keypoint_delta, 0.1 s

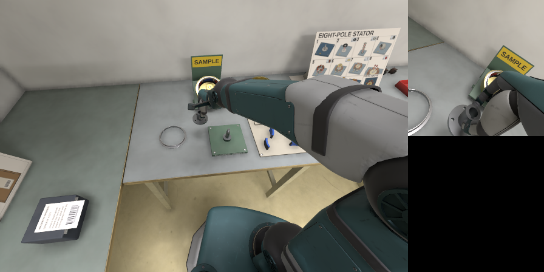R -14 474 442, -21 98 2, -15 -5 99, 12, tips 15 28 124, 15 64 125, 7 45 63. Base. Head 14 55. Camera 1409, 0 82 57, 100 0 0

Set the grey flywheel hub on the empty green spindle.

R550494478499499514505501491t502517495i503483495m500500500 B500500500
